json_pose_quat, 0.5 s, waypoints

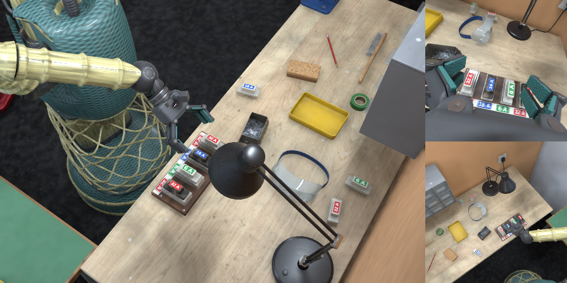R 650 13 1045, 72 19 -67, 25 -97 0, 112. Camera 1233 -403 2148, -41 34 -85, 66 75 -3
{"arm": {"position": [0.650, 0.013, 1.045], "rotation": [0.053, -0.906, -0.112, -0.405], "gripper": 0.112}}

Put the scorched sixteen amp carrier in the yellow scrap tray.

{"arm": {"position": [0.661, 0.016, 1.003], "rotation": [0.048, -0.905, -0.114, -0.408], "gripper": 0.056}}
